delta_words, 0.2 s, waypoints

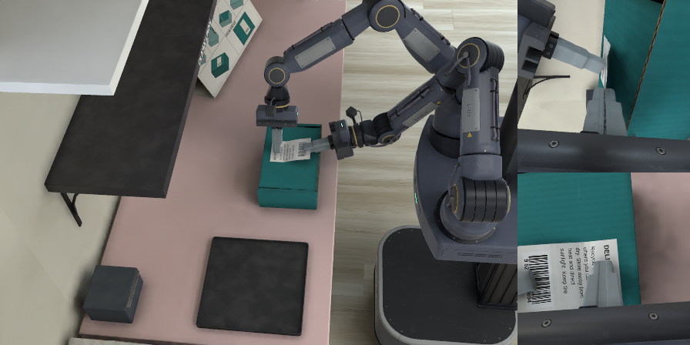R -47 1317 1120, -5 90 -42, -99 -1 11, 0. L 39 1316 1113, -98 18 -11, 18 98 -2, 0. Base. Camera 1412, -6 78 62, 100 7 0

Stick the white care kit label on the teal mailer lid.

R down 7 tipaway 0 open 1 L right 1 up 4 open 13 B500500500
